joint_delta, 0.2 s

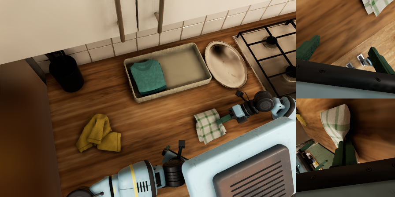R joints 98 56 -65 109 114 -62 45, 488 -141 942, 0 77 -64, -1 -64 -77, 3. L joints 136 46 -95 142 -104 66 -124, 394 86 965, 36 -37 -85, -72 -70 0, 110. Torso joints 364. Base. Camera 253 279 1944, 40 -13 -91, -29 -96 1

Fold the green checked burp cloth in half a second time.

R490510502498504499484501 B500500500
